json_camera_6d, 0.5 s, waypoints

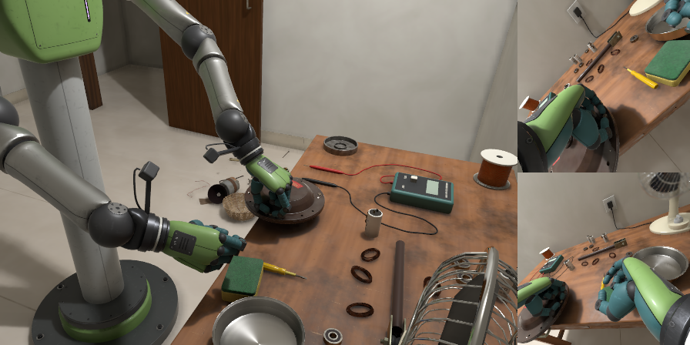R -49 122 784, 52 11 84, 80 29 -53, 5, tips 18 33 107, 18 61 108, 6 44 74, -10 40 66, -22 39 59. L 31 98 940, 6 89 45, -83 -20 51, 3, tips 17 -32 106, 18 -56 109, 7 -44 67, -10 -40 59, -22 -39 53. Camera 1318, 1 -87 -50
{"right": {"position": [-0.049, 0.122, 0.784], "rotation": [0.297, -0.953, -0.066, 0.798, 0.285, -0.531], "gripper": 0.005, "thumb": [0.018, 0.033, 0.107], "index": [0.018, 0.061, 0.108], "middle": [0.006, 0.044, 0.074], "ring": [-0.010, 0.040, 0.066], "little": [-0.022, 0.039, 0.059]}, "left": {"position": [0.031, 0.098, 0.940], "rotation": [-0.548, 0.408, -0.730, -0.834, -0.204, 0.513], "gripper": 0.003, "thumb": [0.017, -0.032, 0.106], "index": [0.018, -0.056, 0.109], "middle": [0.007, -0.044, 0.067], "ring": [-0.010, -0.040, 0.059], "little": [-0.022, -0.039, 0.053]}}

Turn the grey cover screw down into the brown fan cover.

{"right": {"position": [-0.049, 0.121, 0.784], "rotation": [0.297, -0.953, -0.066, 0.798, 0.285, -0.531], "gripper": 0.005, "thumb": [0.018, 0.032, 0.107], "index": [0.018, 0.062, 0.108], "middle": [0.006, 0.044, 0.074], "ring": [-0.010, 0.040, 0.066], "little": [-0.022, 0.039, 0.059]}, "left": {"position": [0.032, 0.097, 0.942], "rotation": [-0.050, 0.495, -0.868, -0.996, 0.042, 0.081], "gripper": 0.000, "thumb": [0.017, -0.034, 0.106], "index": [0.019, -0.055, 0.107], "middle": [0.006, -0.043, 0.075], "ring": [-0.010, -0.040, 0.066], "little": [-0.021, -0.039, 0.059]}}
